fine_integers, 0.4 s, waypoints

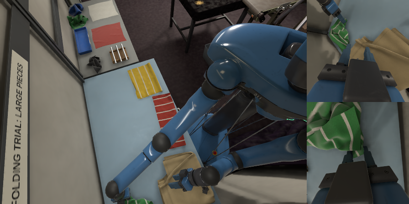R 763 -303 822, 21 25 -95, 75 -67 -1, 36. L 523 -134 958, 51 -43 -74, -81 4 -58, 43. Base. Camera 505 -236 1826, -31 -26 -91, -58 81 -4
76284,-30330,82205,-27102,-12101,-4482,3557,52256,-13366,95797,-18023,21671,-10649,4277,0,0,0

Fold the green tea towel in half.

76366,-29979,81967,-27099,-12106,-4482,2956,52244,-13342,95807,-18027,21672,-10651,4277,10,11,5
